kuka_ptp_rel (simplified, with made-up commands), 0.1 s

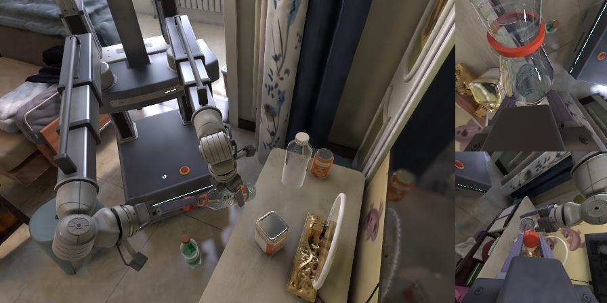R joints 2 147 139 58 -107 -163, 671 5 266, -28 82 -51, 29 57 77, 31. L joints -6 103 87 -9 -94 -65, 624 143 153, -6 17 -98, -95 -32 0, 54. Torso joints 333. Camera 1020 2 809, -64 21 -74, 36 93 -4

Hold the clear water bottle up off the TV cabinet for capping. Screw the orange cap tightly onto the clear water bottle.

R: PTP_REL {A1 -0.64, A2 -1.3, A3 -1.3, A4 -1.07, A5 0.85, A6 0.09}
R: GRIP(25.3)
L: GRIP(48.4)
